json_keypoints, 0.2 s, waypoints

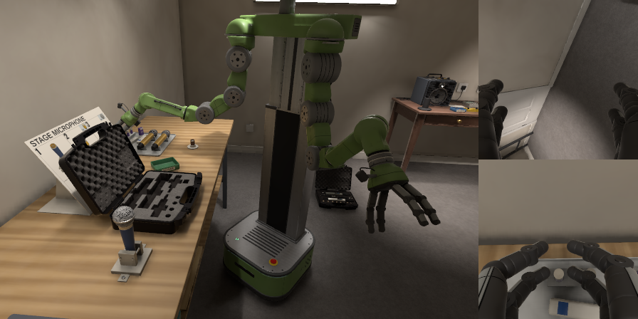R 453 -726 81, 44 -58 -68, -80 -60 0, 21, tips 18 -19 147, 18 18 146, -18 18 146, -18 -18 146. L 408 611 174, 45 56 -70, -28 -65 -71, 126, tips 18 74 147, 18 -74 147, -18 -74 147, -18 74 147. Base. Camera 1061 648 590, -69 -58 -44, -66 76 3
{"right": {"points": [399.9, -656.0, 163.0, 469.1, -713.4, 80.8, 436.2, -738.2, 80.8], "thumb": [18.4, -18.7, 146.8], "index": [18.4, 18.5, 146.5], "middle": [-18.4, 18.5, 146.5], "ring": [-18.4, -18.4, 146.5]}, "left": {"points": [353.8, 543.7, 257.8, 386.8, 563.6, 122.7, 428.3, 658.4, 225.8], "thumb": [18.4, 74.0, 146.6], "index": [18.4, -74.1, 146.5], "middle": [-18.4, -74.1, 146.5], "ring": [-18.4, 74.1, 146.5]}, "base": [0.0, 0.0, 0.000]}

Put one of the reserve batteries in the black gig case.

{"right": {"points": [399.9, -655.9, 149.3, 469.1, -713.3, 67.3, 436.3, -738.1, 67.2], "thumb": [18.4, -18.1, 146.1], "index": [18.4, 18.4, 146.5], "middle": [-18.4, 18.4, 146.5], "ring": [-18.4, -18.9, 146.5]}, "left": {"points": [353.9, 543.5, 258.0, 386.7, 563.4, 122.8, 428.3, 658.3, 225.8]}, "base": [-0.1, -0.1, 0.000]}
